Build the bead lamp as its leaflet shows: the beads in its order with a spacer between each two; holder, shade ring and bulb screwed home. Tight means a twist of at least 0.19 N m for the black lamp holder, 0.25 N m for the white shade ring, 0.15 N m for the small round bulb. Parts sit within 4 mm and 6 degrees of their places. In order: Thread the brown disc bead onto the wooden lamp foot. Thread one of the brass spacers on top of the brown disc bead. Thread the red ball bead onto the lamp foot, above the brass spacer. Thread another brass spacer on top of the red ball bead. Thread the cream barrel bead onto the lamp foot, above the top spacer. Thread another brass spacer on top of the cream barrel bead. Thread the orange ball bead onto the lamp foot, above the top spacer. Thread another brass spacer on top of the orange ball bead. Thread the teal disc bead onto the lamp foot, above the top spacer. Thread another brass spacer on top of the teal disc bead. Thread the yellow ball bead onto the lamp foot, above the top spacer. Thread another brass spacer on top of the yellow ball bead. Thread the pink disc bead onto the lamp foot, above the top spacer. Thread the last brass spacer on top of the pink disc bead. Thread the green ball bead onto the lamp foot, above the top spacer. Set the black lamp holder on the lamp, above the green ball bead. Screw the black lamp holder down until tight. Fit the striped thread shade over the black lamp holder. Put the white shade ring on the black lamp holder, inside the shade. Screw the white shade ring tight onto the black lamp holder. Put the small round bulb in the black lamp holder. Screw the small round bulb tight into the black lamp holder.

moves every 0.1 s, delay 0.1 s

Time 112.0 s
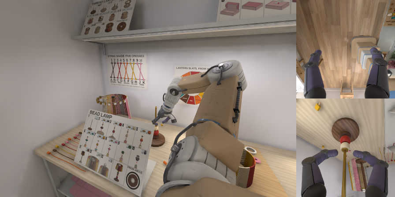C519 R519597411478591536415500448035t500474630i500526631e565514343 L373573178500600500536500593126t500575646i500426647e420502150 E431519

hold
hold
hold
R501499499e499499503 L501495499e500496502
Re500497504 L501490499e500491502
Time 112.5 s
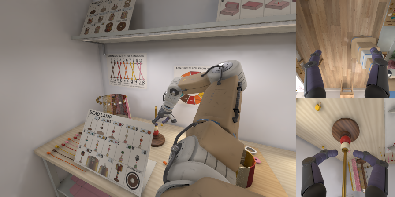C519 R519598411478591536415500448035t500474630i500526631e564514343 L373573178500600500536500593126t500575646i500426647e420502150 E431519

Re500494505 L501486499e500488502
Re499493506 L501484498e500486502
Re499492506 L501483498e500484502
Re499493506 L501484498e500485502
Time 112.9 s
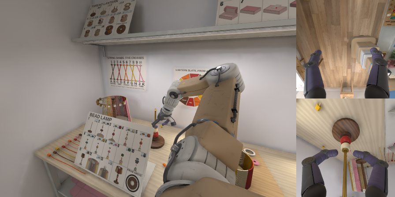C519 R518603412478591536415500448035t500474630i500526631e564516345 L373573178500600500536500593126t500575646i500426647e420502151 E431519

Re499495505 L501488499e499489503
R500497498 L500492499e499493503
hold
hold
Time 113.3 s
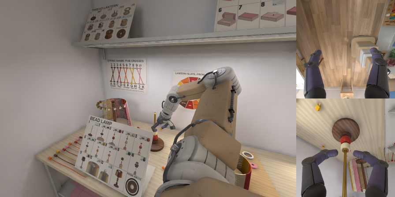C519 R518608412478591536415500448035t500474630i500526631e564519347 L372573178500600500536500593126t500575646i500426647e419502151 E431519

R501498499
R501498499
hold
R502498496t500494500i500507501
R506499489t500493501
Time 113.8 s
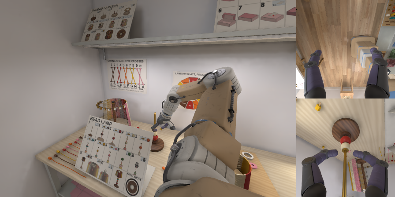C519 R518608412478591536415500448035t500474630i500526631e564519347 L372573178500600500536500593126t500575646i500426647e419502151 E431519

R512501479499499499500
R520505467497497498500
R526508458496496498500
R528510455495496497500
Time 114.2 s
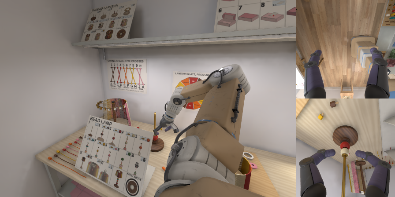C519 R523610403479592534416500446048t500467631i500532632e568516342 L372573178500600500536500593126t500575646i500426647e419502151 E431519

R528512454495496497500
R527515455494495496500
R526518456494495496500 L501499499
R527521456493495495500
